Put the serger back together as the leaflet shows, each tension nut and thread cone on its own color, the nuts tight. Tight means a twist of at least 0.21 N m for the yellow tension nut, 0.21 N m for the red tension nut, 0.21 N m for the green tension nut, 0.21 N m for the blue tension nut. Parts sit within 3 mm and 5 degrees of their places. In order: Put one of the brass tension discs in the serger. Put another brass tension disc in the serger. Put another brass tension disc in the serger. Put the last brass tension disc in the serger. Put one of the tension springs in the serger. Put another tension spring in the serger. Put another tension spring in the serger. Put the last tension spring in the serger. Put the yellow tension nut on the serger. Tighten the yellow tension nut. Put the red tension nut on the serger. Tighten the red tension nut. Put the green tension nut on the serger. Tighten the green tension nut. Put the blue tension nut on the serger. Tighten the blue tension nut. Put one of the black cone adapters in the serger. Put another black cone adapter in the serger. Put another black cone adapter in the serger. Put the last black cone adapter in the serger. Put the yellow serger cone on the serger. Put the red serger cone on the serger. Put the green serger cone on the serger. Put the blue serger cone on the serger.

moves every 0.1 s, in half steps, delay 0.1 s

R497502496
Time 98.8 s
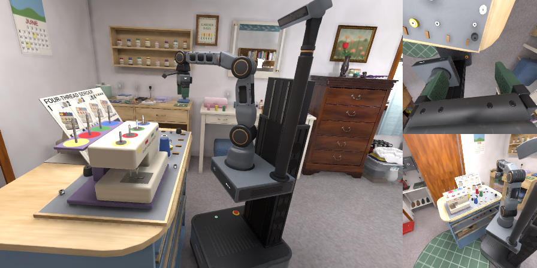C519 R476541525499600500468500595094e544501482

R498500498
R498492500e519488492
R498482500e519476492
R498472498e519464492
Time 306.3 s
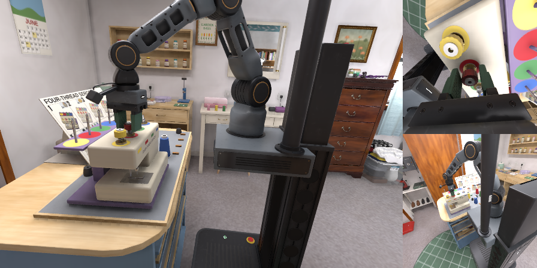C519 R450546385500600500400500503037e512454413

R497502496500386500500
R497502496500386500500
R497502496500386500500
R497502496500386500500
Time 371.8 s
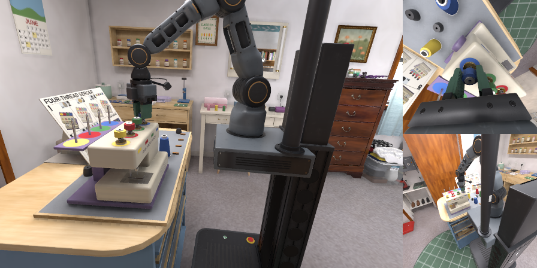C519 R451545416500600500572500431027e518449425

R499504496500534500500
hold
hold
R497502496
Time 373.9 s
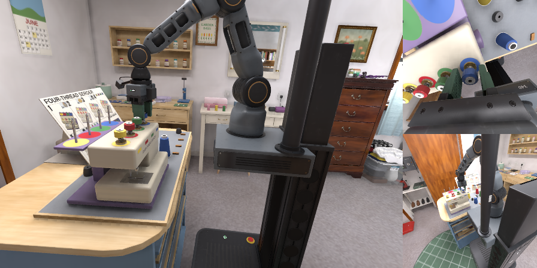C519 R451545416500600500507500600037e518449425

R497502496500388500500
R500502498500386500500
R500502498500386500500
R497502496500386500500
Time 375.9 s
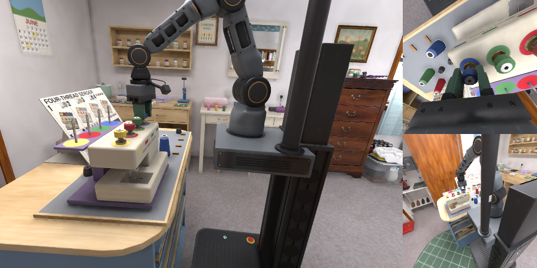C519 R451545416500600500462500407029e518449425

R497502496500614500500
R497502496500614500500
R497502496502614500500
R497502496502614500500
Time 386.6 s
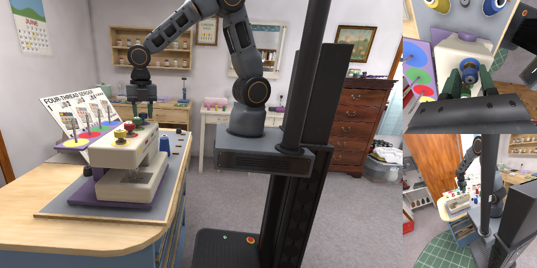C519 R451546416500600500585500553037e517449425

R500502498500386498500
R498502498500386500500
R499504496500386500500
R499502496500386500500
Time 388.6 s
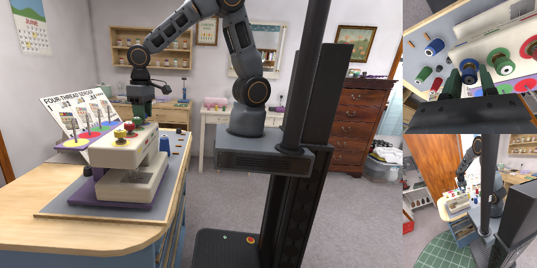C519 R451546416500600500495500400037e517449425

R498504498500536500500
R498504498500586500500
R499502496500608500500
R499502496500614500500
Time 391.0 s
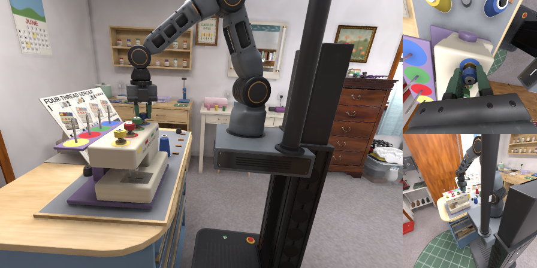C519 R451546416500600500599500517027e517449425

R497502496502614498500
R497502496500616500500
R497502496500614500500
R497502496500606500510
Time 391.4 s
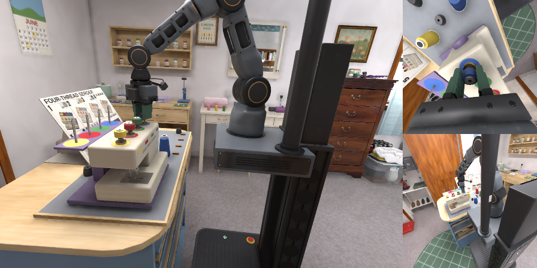C519 R451546416500600500585500448027e517449425

R497502496500572500500
R497502496500536500500
hold
hold
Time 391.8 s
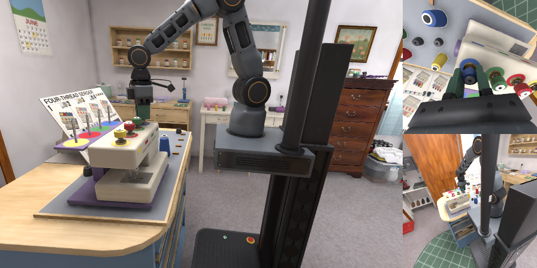C519 R451546416500600500546500411030e517449425

hold
hold
hold
R500504498502454498500
R500502498500408498500
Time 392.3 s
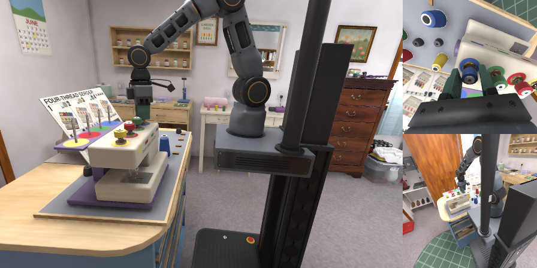C519 R451546416500600500555500417037e517449425

R499502496500388500500
R499502496500388500500
R499504496500386500500
R497504496500386498500
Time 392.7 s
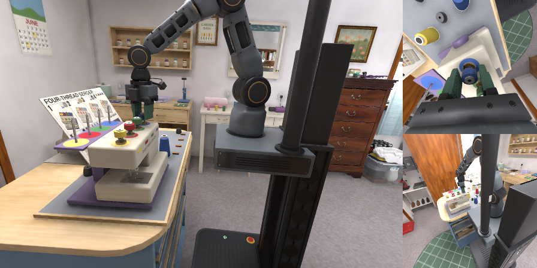C519 R451546416500600500599500484037e517449425

R498502498500386498500
R498502498500386500500
R500502498500386500500
R499502496500386500500
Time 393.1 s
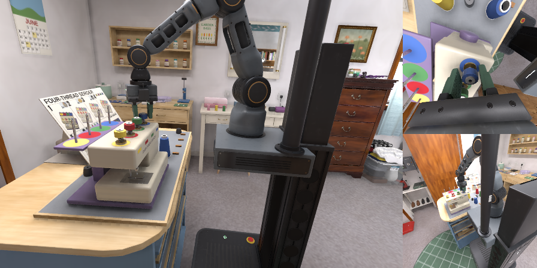C519 R451546416500600500585500553037e517449425

R497502496500386498500
R497504496500388498500
R498504498500386500500
R500502498500386500500
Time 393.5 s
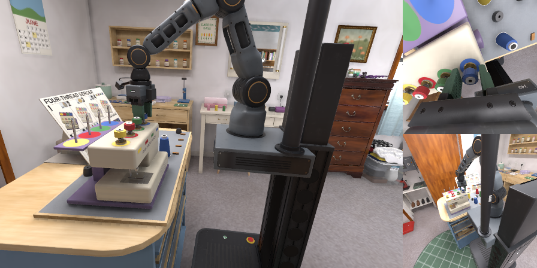C519 R451546416500600500508500600037e517449425

R499502496500386500500
R497502496500386498500
R497504496500388498500
R498502498500386500500
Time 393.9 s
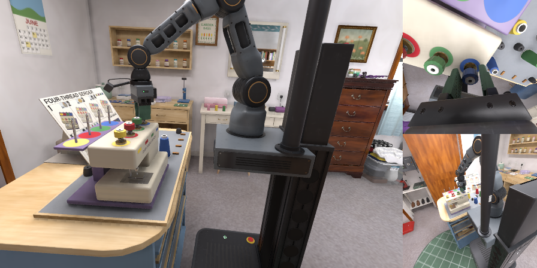C519 R451546416500600500432500573037e517449425

R500502498500386500500
R499502496500386500500
R497504496500386500500
R497504496500386500500
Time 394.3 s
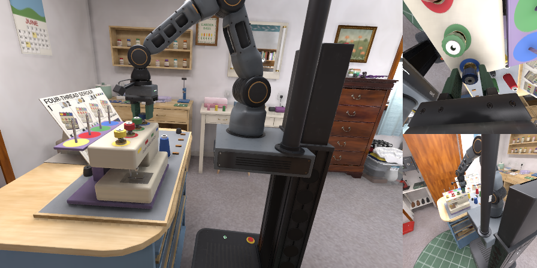C519 R451546416500600500400500509037e517449425

R500502498500386498500
R499502496500386498500
R497502496500386500500
R497502496500386500500
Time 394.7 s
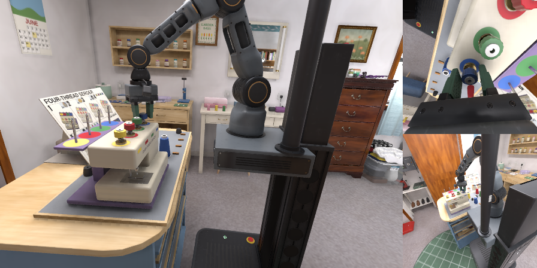C519 R451546416500600500426500433037e517449425

R500502498500386500500
R500504498500392500479
R498504498500426500500
R497502496500466500500
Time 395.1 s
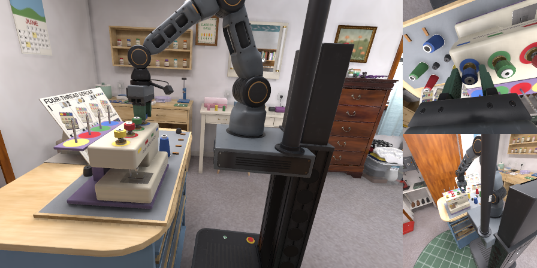C519 R451546416500600500499500400036e517449425

hold
hold
hold
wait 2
R499502496500546500500
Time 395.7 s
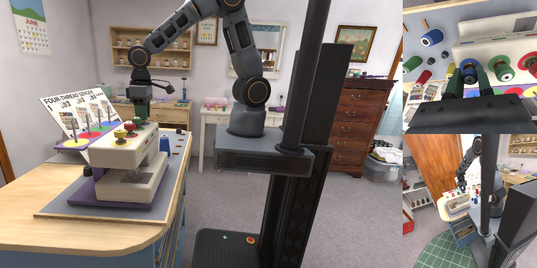C519 R451546416500600500503500400029e517449425

R499502496500592500500
R499502496500612500500
R499502496500616500500
R499502496500618500500
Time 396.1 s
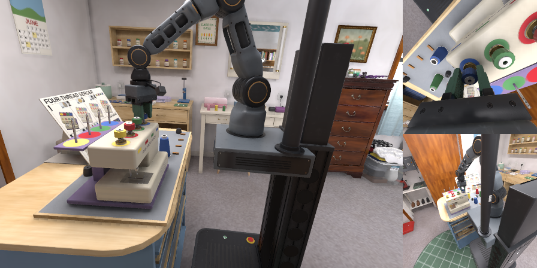C519 R451546416500600500444500417029e517449425

R499502496500616500500
R499502496500616500500
R499502496500616500500
R497502496500614500500
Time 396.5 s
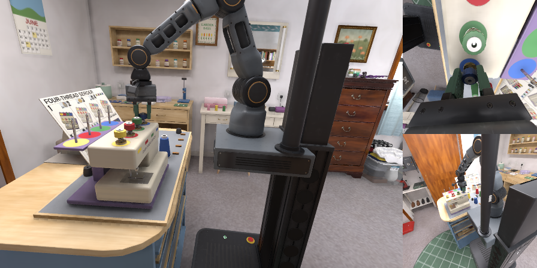C519 R451546416500600500400500498029e517449425

R497502496502614500500
R497502496502614500500
R497502496502616500500
R497502496500616500500
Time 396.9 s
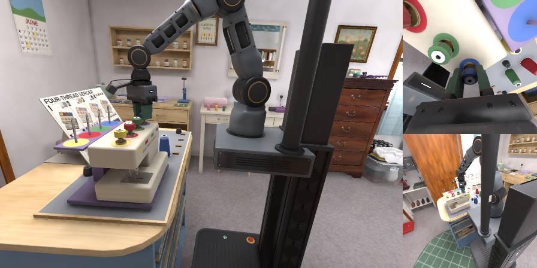C519 R451546416500600500431500572029e517449425

R497502496500616500500
R497502496502614500500
R497502496502614500500
R497502496502614500500
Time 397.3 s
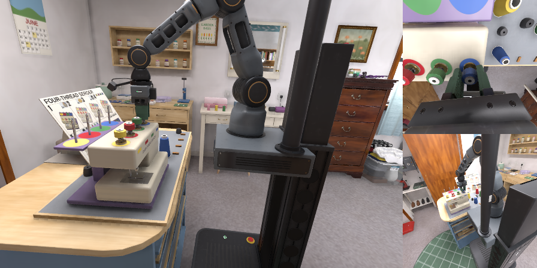C519 R451546416500600500507500600029e517449425

R497502496502614500500
R497502496502616500500
R497502496502616500500
R497502496502616500500
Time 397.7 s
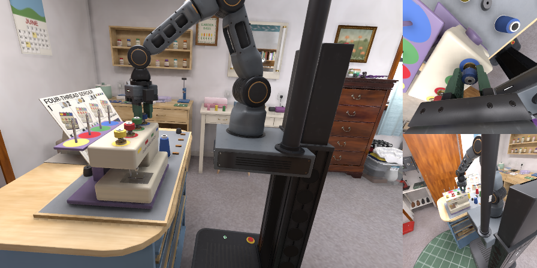C519 R451546416500600499579500561029e517449425

R497502496502614500500
R497502496502616500500
R497502496502614500500
R497502496502614500500
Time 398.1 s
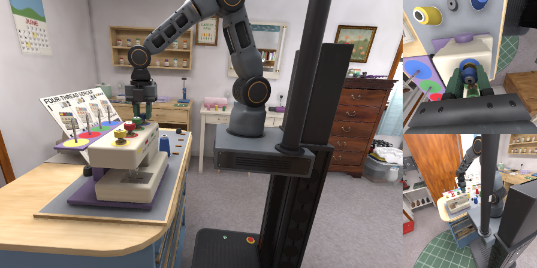C519 R451546416500600500599500483029e517449425

R501502496500490500500
hold
hold
hold
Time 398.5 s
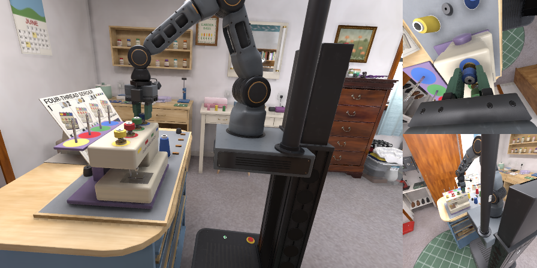C519 R451546416500600500599500488027e517449425

hold
R499502496500528500500
R499502496500550500500
R499502496500540500500
hold
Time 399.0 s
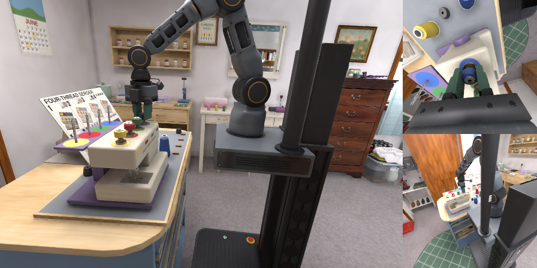C519 R451546416500600500594500467027e517449425

R501502496500504500500
hold
R501502496500506500500
R501502496500528500500
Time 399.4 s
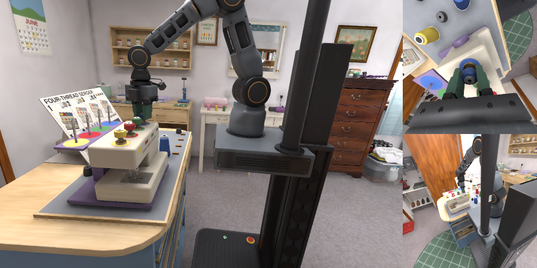C519 R451546416500600500593500464027e517449425

R501502496500548500500
R501502496500538500500
R502502498500518500500
hold
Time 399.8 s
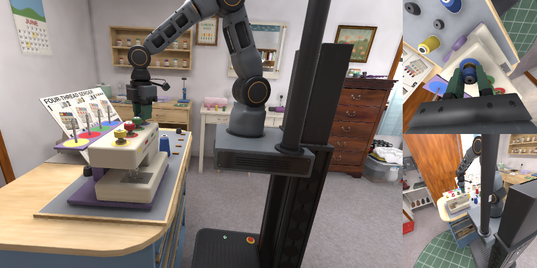C519 R451546416500600500583500444027e517449425

hold
R501502496500500500500
hold
hold
hold
R501502496500500500511
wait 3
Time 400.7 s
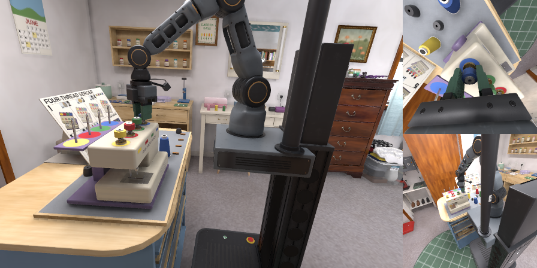C519 R451546416500600500582500443029e517449425

hold
hold
hold
hold
R498490498
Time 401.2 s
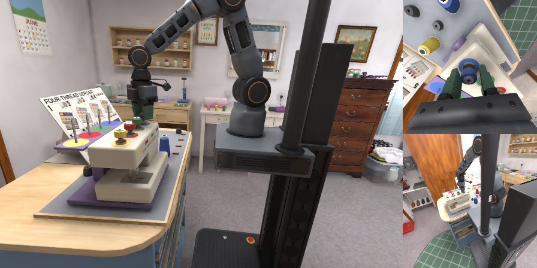C519 R451546416499600500582500443038e518449425

R498476498
R496468503
R496468509500496500510
R490476522500482500500
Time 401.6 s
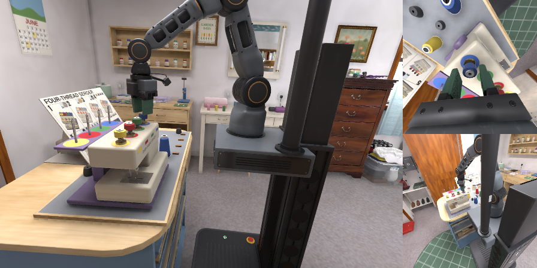C519 R451540417499600500583501444038e521448426

R487486537500466498500
R482496546502452498500
R481502548500444500500
R483506548500440500500
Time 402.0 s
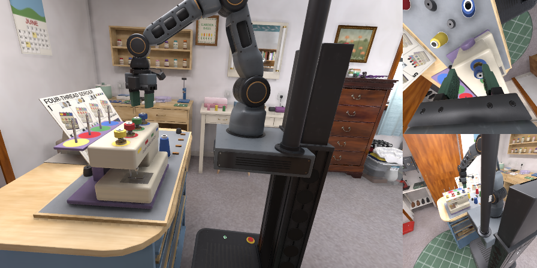C519 R448538426500600499596500472048e520448429

R483508550500438500500
R483514548502438500500
R484522546502438500500
R485532539500436500500
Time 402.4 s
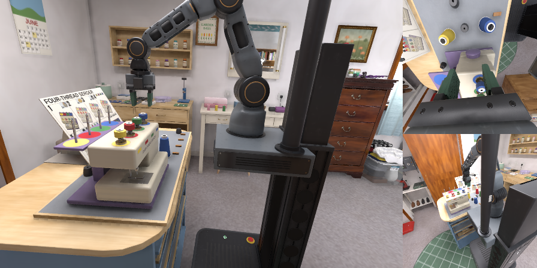C519 R445539436500600500599500511048e518449431

R486538535500438500500
R489544529500438500500
R490548524502438500500
R492552520502436500500
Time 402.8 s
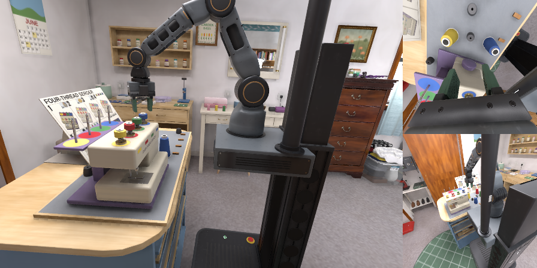C519 R442548444500600500581500559048e511452434

R493556516500438500500
R494562511500440500500
R496572511500444500500
R496588509500464500500
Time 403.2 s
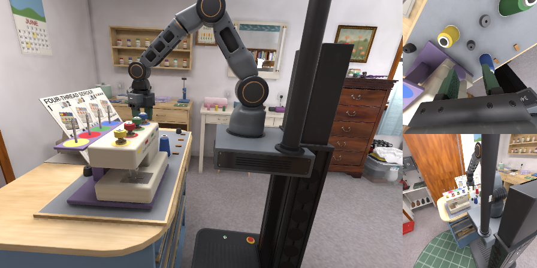C519 R441561448500600500548500588048e503457436

R498602509500484500500
R499600504
R498586500
R500568498
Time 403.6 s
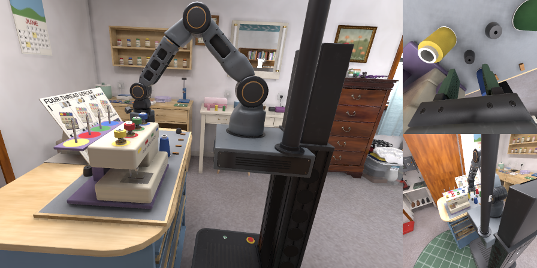C519 R441581449501600500542500591048e492466438

R500552498
R500534498
R499520496
R499510496
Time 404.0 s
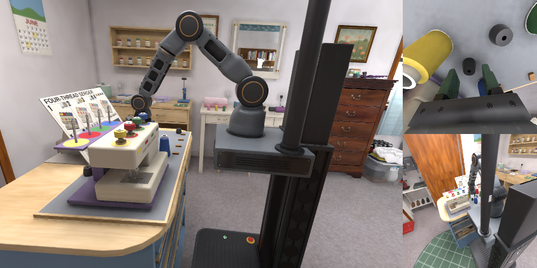C519 R440588449500600500542500591048e488470439

hold
hold
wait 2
R501516494
R504530491
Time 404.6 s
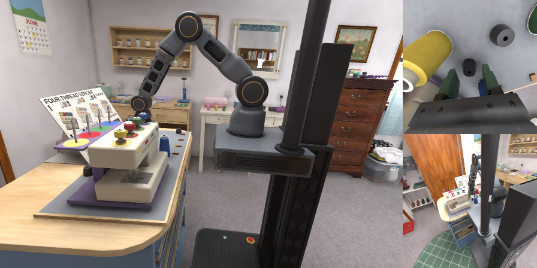C519 R441590449500600500542500591048e487471439

R505538493
R501538496
R500528498
R500520498
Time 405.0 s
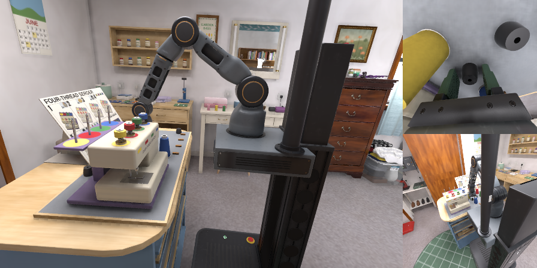C519 R441596448501600500542500591048e485475439

hold
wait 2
R499502496500500500473
hold
hold
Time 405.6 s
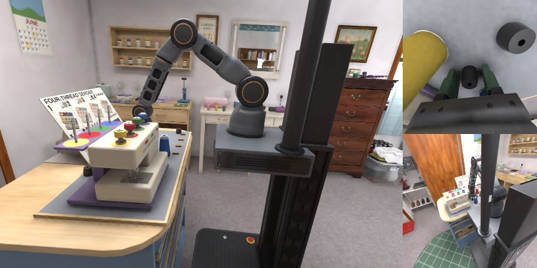C519 R441597449500600500542500591048e484476439

hold
hold
hold
hold
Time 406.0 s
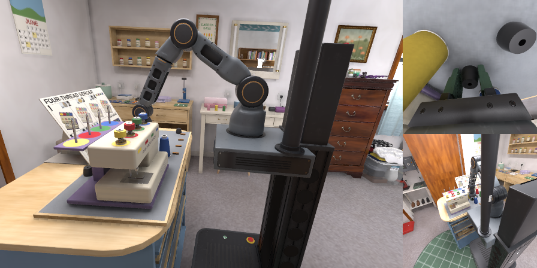C519 R441597448500600500542500591033e484476439

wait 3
R500484498
R500466498
R499452496
R499446494502498500500
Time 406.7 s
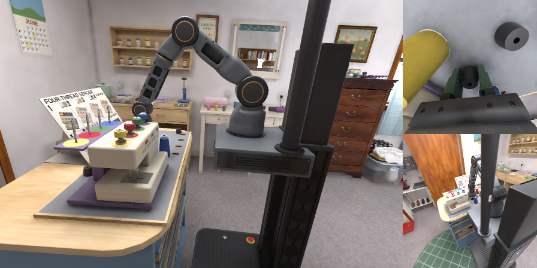C519 R441592449500600500542500591032e487472439

R497434493502496500500
R497422493500494500500
R495408487500492500500
R494400481500490498500
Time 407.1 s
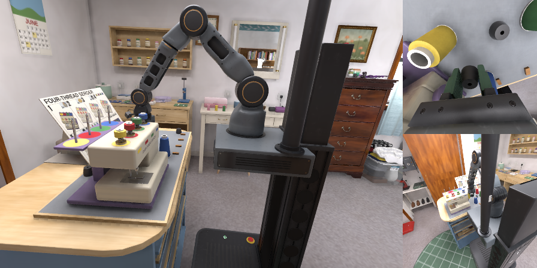C519 R441577448499600500539500592032e496462437

R491396473500490498500
R489396465500488498500
R485398454500488500500
R481404443500488500500
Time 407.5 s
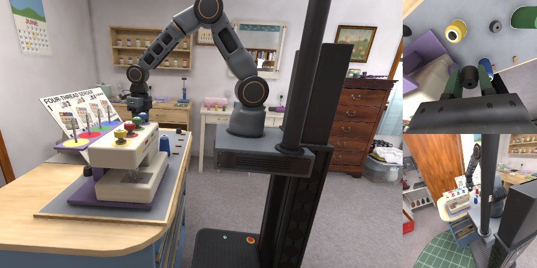C519 R440557443500600500532500595032e505456434

R479416431500488500500
R475426421500488498500
R473440409500488498500
R469454402500488500500
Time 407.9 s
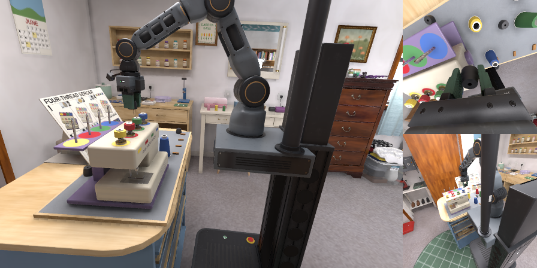C519 R435536427500600500523500597032e510452428

R468470394500488500500
R465484393500488500500
R465492391500488500500
R465496389500488500500
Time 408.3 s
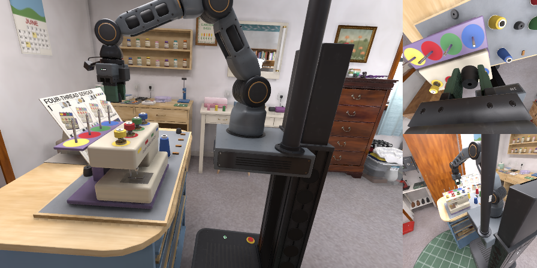C519 R430530409500600500515500599032e506455422

R466498386500488500500
R465500389498488500500
R466504396498492500500
R468510408500494500500
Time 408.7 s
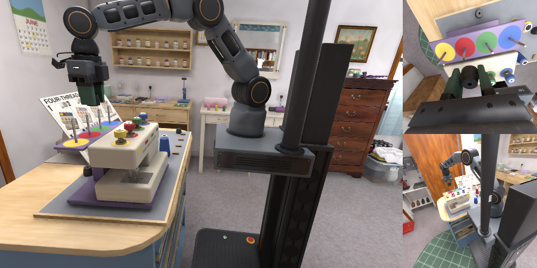C519 R423529386500600500506500600032e498464411

R477518431
R484526456
R490524479498500500500
R492518491
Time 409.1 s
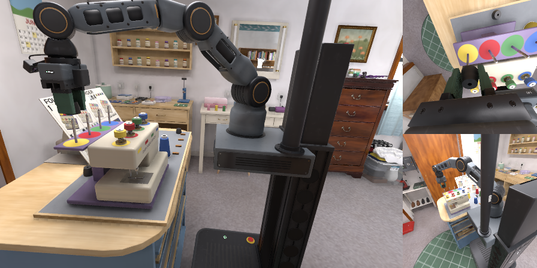C519 R419533371500600501504499600032e492475403

R495510495
hold
hold
hold
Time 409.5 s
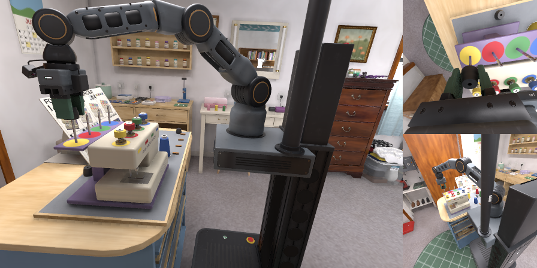C519 R419534370500600500504500600032e492475403

hold
hold
R493502497
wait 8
R498502498
R498504498
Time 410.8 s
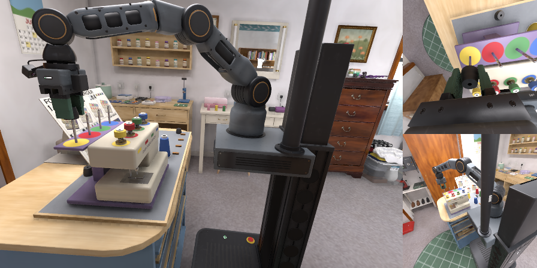C519 R418534371500600500504500600032e492475403

R496506499
R495508497
R495510497
R497510496
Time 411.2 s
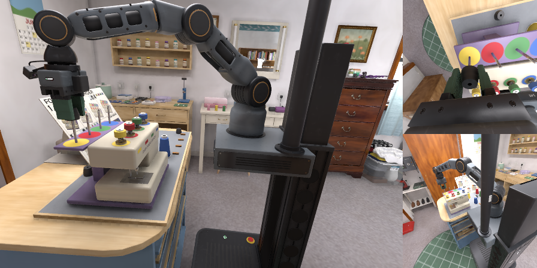C519 R419535371500600500504500600032e491475403

hold
hold
hold
R495518497
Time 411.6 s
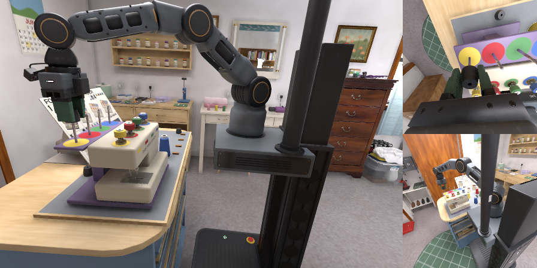C519 R419536371500600500504500600032e492475403

R495534497
R495546497
R495548497
R496548499
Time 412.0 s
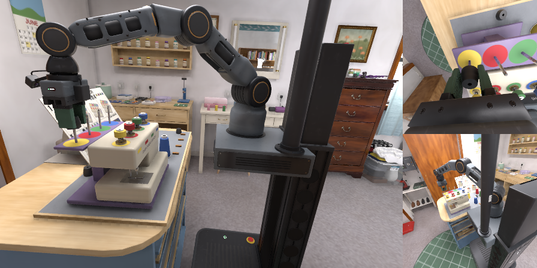C519 R419543371500600500504500600032e490477402

R496544499
R496534499
R498522498500500500510
hold
